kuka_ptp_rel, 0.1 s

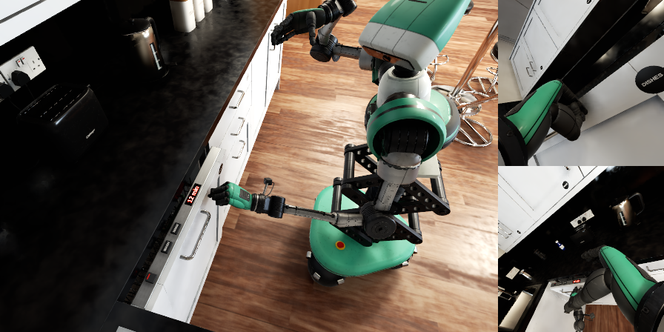R joints 90 25 -32 128 56 -84 117, 437 55 1213, 11 94 -31, 99 -12 -3, 96, tips 15 -12 123, 21 106 124, 4 106 125, -13 107 122, -28 104 102. L joints 6 16 12 104 50 7 -33, 610 385 811, 90 18 -39, -38 -8 -92, 0, tips 21 -43 81, 18 -44 123, 6 -44 75, -10 -40 66, -22 -39 59. Torso joints 149. Camera 334 908 1610, 18 -64 -75, -96 -27 0

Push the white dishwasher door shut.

L: PTP_REL {A1 2.33, A2 -0.02, A3 -0.55, A4 -2.07, A5 -0.33, A6 -0.20, A7 -0.10}
L: SET_index({index_x -0.2, index_y -3.0, index_z 0.4})
